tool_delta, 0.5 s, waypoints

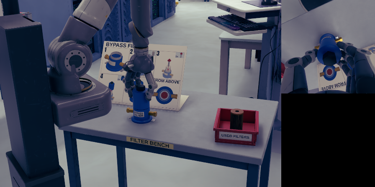R -18 643 1610, -2 100 2, -69 -3 73, 64, tips 0 -42 176, 30 35 178, 0 46 178, -30 33 177. Base. Camera 768, -1 37 93, 100 3 0

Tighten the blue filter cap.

R503502500500496624485t500533490i500485497m500477496r500487497 B500500500
